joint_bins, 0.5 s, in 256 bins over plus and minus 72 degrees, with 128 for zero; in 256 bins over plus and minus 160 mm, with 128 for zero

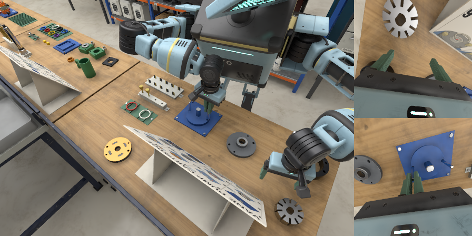R joints 140 17 -100 115 -76 79 -72, 386 -16 906, 0 0 -100, -21 -98 0, 6. L joints 123 49 -88 93 -90 92 -131, 560 296 879, 1 1 -100, 9 -100 -1, 95. Torso joints 340. Base. Camera 907 148 1522, -54 -33 -77, -45 89 -7

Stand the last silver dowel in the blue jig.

127 128 127 128 126 127 129 0 128 128 128 128 128 128 128 220 128 128 128 128
